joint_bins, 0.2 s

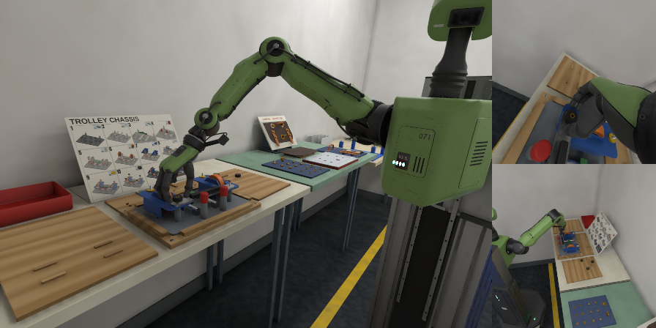R joints -44 141 96 7 131, 580 -345 98, 0 0 -100, 97 24 0, 38, tips 15 20 124, 24 73 125, 6 73 125, -10 40 65. Torso joints 625. Base. Camera 760 341 383, -48 -84 -26, -88 48 6

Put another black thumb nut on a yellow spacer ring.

140 115 117 155 115 101 128 128 128 128 128 128 128 128 128 128 128 129 128 128 128 128
